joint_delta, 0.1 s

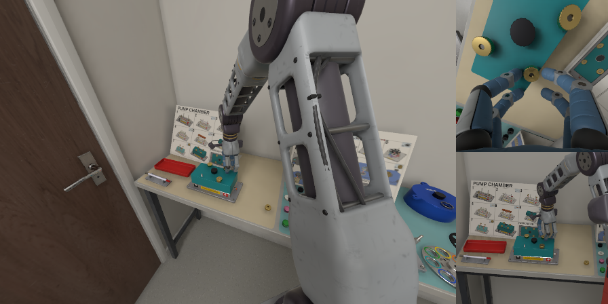R joints 2 29 105 0 46 5, 823 -21 99, 0 0 -100, 99 -12 0, 29, tips 19 -22 147, 18 23 147, -18 22 146, -18 -22 146. Torso joints 410. Base. Head -18 33. Camera 297 162 541, 80 -26 -54, -31 -95 0

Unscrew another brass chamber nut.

R496491515499494800499t500500500i500500500m500499500r500500500 B500500500 E501500
